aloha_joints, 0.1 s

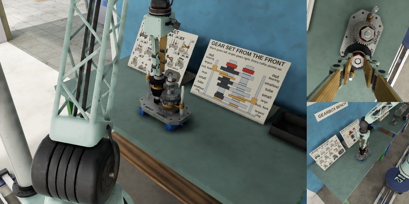R joints -29 31 107 0 43 -73, 659 347 246, 0 0 -100, -98 -20 0, 29. Torso joints 155. Camera -160 -394 798, 61 57 -55, 69 -73 0
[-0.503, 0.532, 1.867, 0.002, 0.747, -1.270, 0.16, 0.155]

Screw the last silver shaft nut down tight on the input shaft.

[-0.503, 0.533, 1.865, 0.005, 0.747, -0.906, 0.11, 0.155]
